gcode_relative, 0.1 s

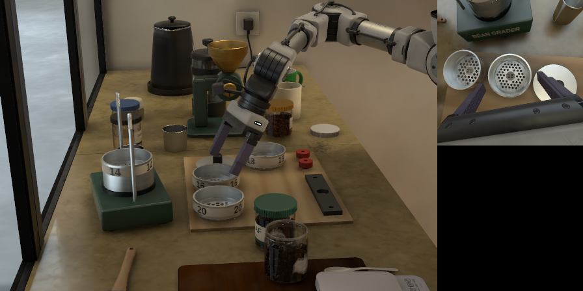R 739 156 70, 43 23 -87, 48 -88 1, 110. Base. Camera 575 1525 620, 12 -93 -35, -99 -12 -2

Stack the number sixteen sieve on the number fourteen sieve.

G91 G1 X3.0 Y2.0 Z-5.4 A0.2 B0.1 C-0.3 S110.0
